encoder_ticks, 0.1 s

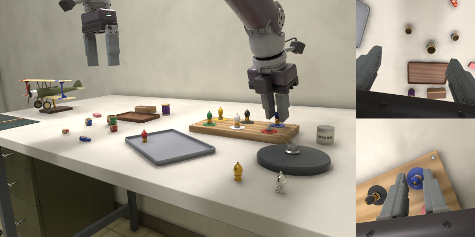R joints -5 78 11 27 0 42 -169, 721 -133 48, 38 3 -92, -9 -99 -7, 24. L joints 6 21 26 84 0 49 -6, 485 234 188, 0 0 -100, 0 100 0, 94. Torso joints 691. Camera 103 -427 188, 68 70 -21, 71 -71 -4
1993,2933,2168,2351,2048,2531,120,24,2117,2291,2341,3003,2048,2605,1979,94,691

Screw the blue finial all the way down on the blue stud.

1993,2934,2166,2349,2047,2532,132,24,2117,2291,2341,3003,2048,2605,1979,94,691
